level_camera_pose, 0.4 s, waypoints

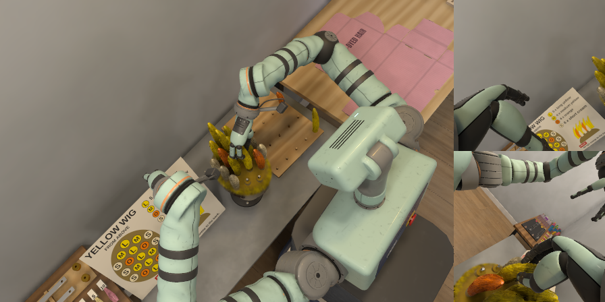R -63 903 405, 1 99 -11, -56 -9 -82, 13, tips 13 28 104, 20 53 105, 5 54 104. L -218 763 251, 0 100 0, 79 0 -61, 81, tips 13 10 103, 18 -89 104, 3 -90 105. Base. Camera 1302, -11 91 41, 99 12 0
R484726351501599489444491418013t500500500i500500500m500500500 L445691313500600500579500439081t500500500i500500500m500500500 B500500500

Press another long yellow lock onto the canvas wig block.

R484729351501599489444491418001t501519493i498490497m500490496 L446691313
